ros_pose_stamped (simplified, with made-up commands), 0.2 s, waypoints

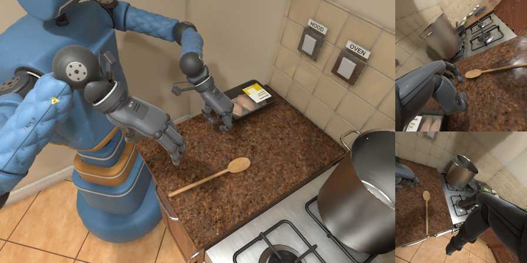R 469 -341 309, 0 0 -100, 100 0 0, 96, tips 17 -13 122, 29 106 123, 6 107 125, -18 107 121. L 578 -85 108, 6 -6 -100, -93 35 -8, 13, tips 17 -26 108, 26 -66 109, 6 -44 74, -13 -40 66. Camera 641 -665 774, -14 62 -77, 97 23 0
right_pose: {position: {x: 0.4694, y: -0.3409, z: 0.3091}, orientation: {x: -0.707, y: -0.707, z: 0.001, w: 0.001}}
right_gripper: {position: 0.0960}
right_thumb: {thumb_x: 0.0168, thumb_y: -0.0127, thumb_z: 0.1219}
right_index: {index_x: 0.0291, index_y: 0.1060, index_z: 0.1235}
right_middle: {middle_x: 0.0056, middle_y: 0.1070, middle_z: 0.1246}
right_ring: {ring_x: -0.0180, ring_y: 0.1068, ring_z: 0.1211}
left_pose: {position: {x: 0.5775, y: -0.0851, z: 0.1075}, orientation: {x: -0.569, y: 0.821, z: -0.043, w: 0.010}}
left_gripper: {position: 0.0128}
left_thumb: {thumb_x: 0.0174, thumb_y: -0.0258, thumb_z: 0.1077}
left_index: {index_x: 0.0257, index_y: -0.0662, index_z: 0.1088}
left_middle: {middle_x: 0.0056, middle_y: -0.0440, middle_z: 0.0741}
left_ring: {ring_x: -0.0131, ring_y: -0.0403, ring_z: 0.0661}

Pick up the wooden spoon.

right_pose: {position: {x: 0.4693, y: -0.3409, z: 0.3094}, orientation: {x: -0.707, y: -0.707, z: 0.001, w: 0.001}}
left_pose: {position: {x: 0.5863, y: -0.1709, z: 0.0789}, orientation: {x: -0.527, y: 0.848, z: -0.058, w: 0.012}}
left_gripper: {position: 0.0133}
left_thumb: {thumb_x: 0.0174, thumb_y: -0.0258, thumb_z: 0.1079}
left_index: {index_x: 0.0257, index_y: -0.0672, index_z: 0.1091}
left_middle: {middle_x: 0.0056, middle_y: -0.0439, middle_z: 0.0742}
left_ring: {ring_x: -0.0131, ring_y: -0.0404, ring_z: 0.0674}
